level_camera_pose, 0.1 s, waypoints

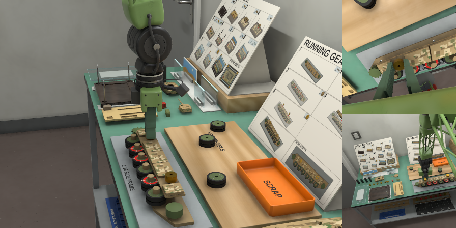R -49 522 1099, 0 100 0, 13 0 -99, 24. Base. Camera 580, 0 39 92, 100 0 0
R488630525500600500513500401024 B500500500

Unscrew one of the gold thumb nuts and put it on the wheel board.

R488631525500600500501500400034 B500499500
